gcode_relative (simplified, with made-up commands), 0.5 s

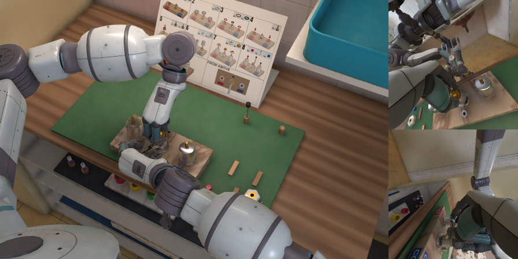R 525 284 108, 56 53 -64, -54 82 20, 22, tips 22 37 153, 30 79 154, 6 80 154. L 601 311 112, 0 -1 -100, 89 46 0, 19, tips 21 -37 153, 35 -79 155, 8 -74 153. Base. Camera 237 -275 1043, 38 46 -80, 76 -65 -1

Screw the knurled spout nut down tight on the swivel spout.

T1 G91 G1 X-0.9 Y-0.4 Z-0.1 A0.0 B0.0 C0.0 S21.4
T2 G91 G1 X-0.2 Y0.7 Z1.9 A0.1 B0.1 C15.9 S28.2
T2 M100 (thumb) -0.7 9.2 0.8
T2 M100 (index) 0.0 -7.8 0.3
T2 M100 (middle) -0.1 -7.8 0.4
